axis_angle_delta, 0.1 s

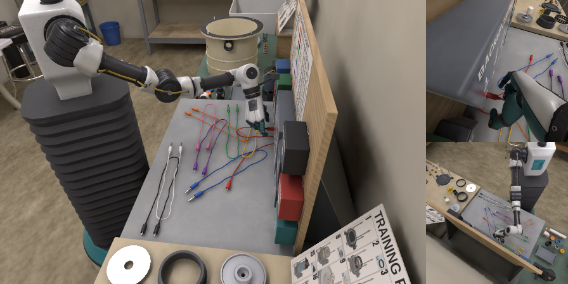R 626 -317 868, 45 -5 -89, -55 -80 -23, 35, tips 13 14 111, 15 84 113, 6 43 70, -10 42 61, -22 40 55. Base. Camera 122 -1119 1583, 25 73 -64, 93 -36 -5

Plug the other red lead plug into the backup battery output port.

position: -2.0 -0.5 2.2; rotation: -0.18 0.25 0.95 5.2; gripper: 3.7; thumb: 0.1 -0.3 0.1; index: 0.0 -0.1 0.0; middle: 0.0 0.0 0.3; ring: 0.0 0.0 0.3; little: 0.1 -0.1 0.4
base: 0.0 0.0 0.0
